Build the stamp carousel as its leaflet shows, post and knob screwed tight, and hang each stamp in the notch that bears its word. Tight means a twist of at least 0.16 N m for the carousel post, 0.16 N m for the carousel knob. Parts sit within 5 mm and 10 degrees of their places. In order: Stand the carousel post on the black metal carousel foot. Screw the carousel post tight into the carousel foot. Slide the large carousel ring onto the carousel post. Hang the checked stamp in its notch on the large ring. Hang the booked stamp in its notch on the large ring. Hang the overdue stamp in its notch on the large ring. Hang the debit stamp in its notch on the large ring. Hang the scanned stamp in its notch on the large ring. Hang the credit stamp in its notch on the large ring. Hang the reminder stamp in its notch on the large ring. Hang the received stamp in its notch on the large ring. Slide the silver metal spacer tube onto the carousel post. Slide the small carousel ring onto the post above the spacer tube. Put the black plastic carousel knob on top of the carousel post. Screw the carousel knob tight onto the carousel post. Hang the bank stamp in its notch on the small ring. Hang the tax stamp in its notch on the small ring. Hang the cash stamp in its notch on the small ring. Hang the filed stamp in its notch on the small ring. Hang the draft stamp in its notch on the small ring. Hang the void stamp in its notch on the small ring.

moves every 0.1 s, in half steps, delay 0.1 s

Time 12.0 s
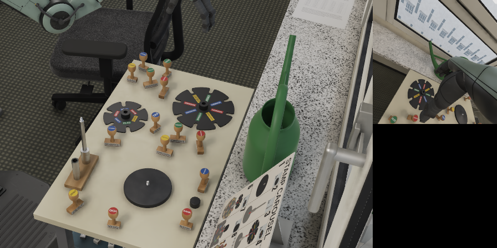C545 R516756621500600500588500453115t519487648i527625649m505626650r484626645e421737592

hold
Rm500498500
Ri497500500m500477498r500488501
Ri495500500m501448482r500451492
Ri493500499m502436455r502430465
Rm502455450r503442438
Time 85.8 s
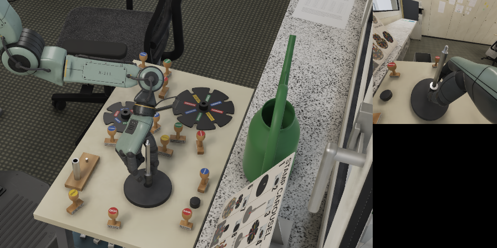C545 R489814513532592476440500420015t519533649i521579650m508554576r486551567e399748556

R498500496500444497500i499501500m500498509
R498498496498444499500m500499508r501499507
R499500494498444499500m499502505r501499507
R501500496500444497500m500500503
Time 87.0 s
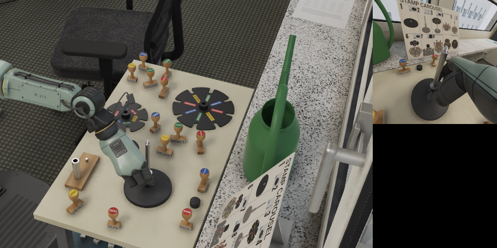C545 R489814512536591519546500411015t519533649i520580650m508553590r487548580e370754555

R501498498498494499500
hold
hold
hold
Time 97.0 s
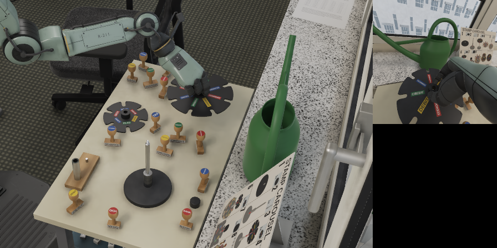C545 R524791580533591524558500419012t520535648i521577649m508554576r487551568e400747566

R470428431
R467438426
R462448422500502500500
R457462415
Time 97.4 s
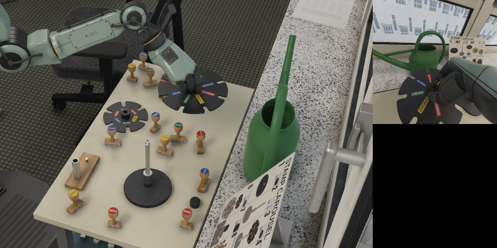C545 R517776564534591524558500418012t520535648i521577649m508554576r487551568e394750561

R452476412499502502500
R451486413
R449492412500502500500
R451496411
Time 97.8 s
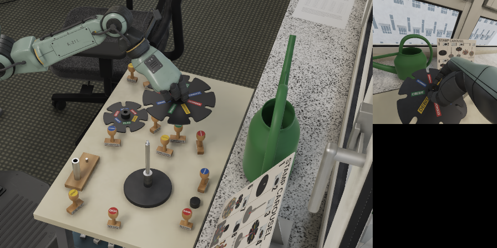C545 R506771545534591523557500418012t520535648i521577649m508554576r487551568e385752556

R451498411
R451500411499502502500
R452500409
R460502421
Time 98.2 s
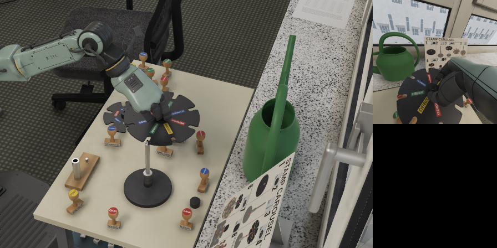C545 R495770525534591523556500417012t520535648i521577649m508554576r487551568e377754553

R469502435498502499500
R481506457
R492510481
R498508496
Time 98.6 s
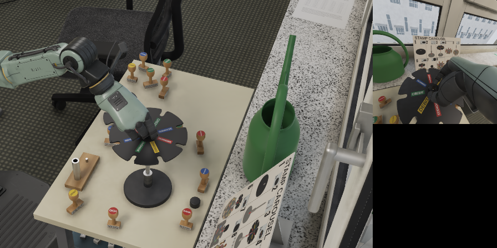C545 R489772512534591523556500417012t520535648i521577649m508554576r487551568e375754552

R500504500
hold
hold
hold
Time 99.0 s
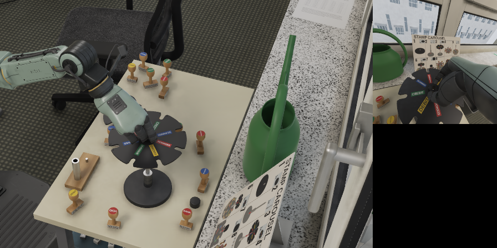C545 R489773512534591523555500417012t520535648i521577649m508554576r487551568e375754553

hold
hold
R500502500500496500500
R498508499500492500500
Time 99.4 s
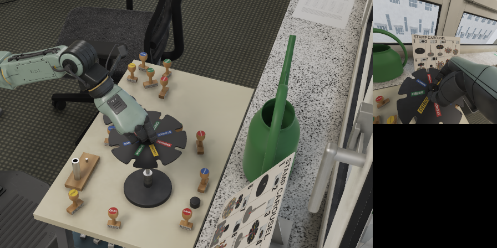C545 R489773512534591523556500417012t520535648i521577649m508554576r487551568e375754552

R498512499
R499516502
R499518502
R500518500
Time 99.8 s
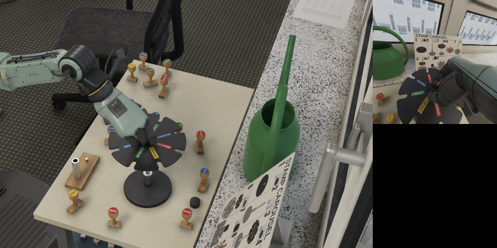C545 R488776512533591524558500419012t520535648i521577649m508554576r487551568e373754553

R500520500
R500526500
R500538500
R499552502
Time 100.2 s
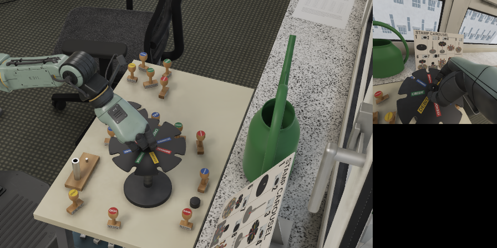C545 R489782512533591524558500419012t520535648i521577649m508554576r487551568e372754554

R500558500
R500556500
R498556499
R498556499
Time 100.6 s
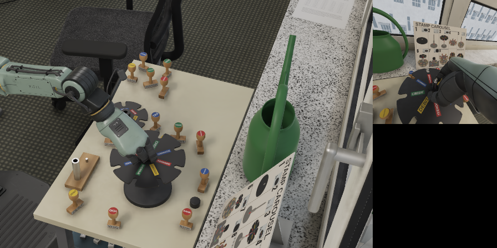C545 R489795512533591524559500419012t520535648i521577649m508554576r487551568e370754554

R499548502
R499538502t499508498r500501500
R498526499
R498514499
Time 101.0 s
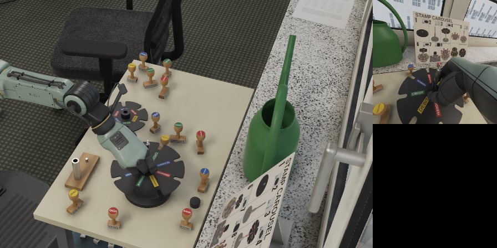C545 R489805512533591524558500419012t519535648i521577649m508554576r487552568e369754555

R500506500
hold
hold
hold
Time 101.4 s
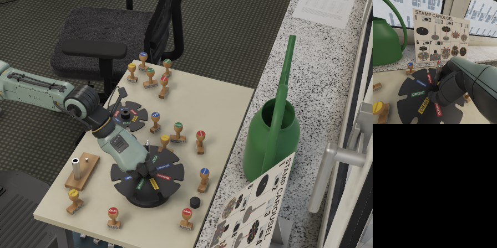C545 R489806512533591524558500419014t519533648i520578650m508554576r487552568e369754555

hold
Rt500504499i500496499
Rt501500500i500499500
Rt500499500i500501500
R498498499
R491488493t500499500i500501500
R482478491t500499500i500501500
R472476496499500502500t500495500i499505500m500500501r500500501
R464478507496502505500t500493500i499507500m500499506r500498505
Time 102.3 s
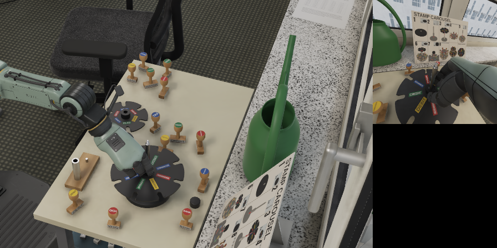C545 R485802511533591523558500419017t519531648i520581649m508554576r487552568e367755556

R453478534494510511500t500493500i499507500m500500507r500497508
R447480558490516515500m500500507r500497508
R471488569488516519500m500499506r500499506
R503496571491514518500t500499501m500498505r500500504
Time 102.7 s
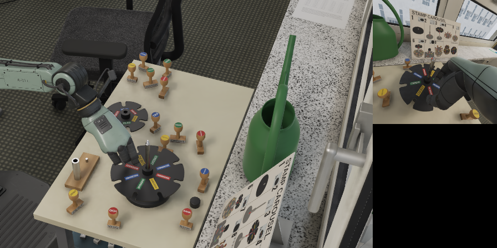C545 R475798521525596514550499413026t519525648i519588650m508553585r487548577e359755558

R527502572492514519500m500499504
R548510575493518522500r500500501
R565512576493518522500m500501502
R571514568491516521500
